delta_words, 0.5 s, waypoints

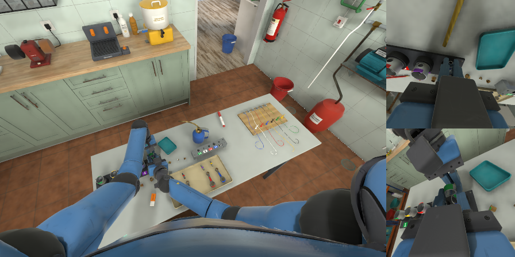R -227 805 365, -50 42 76, 87 30 40, 29. L -249 857 415, 8 98 -17, 91 0 41, 11. Base. Camera 1725, 0 82 57, 100 0 0

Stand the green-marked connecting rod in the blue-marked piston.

R right 0 close 4 L right 1 near 2 tipaway 0 close 2 B500500500
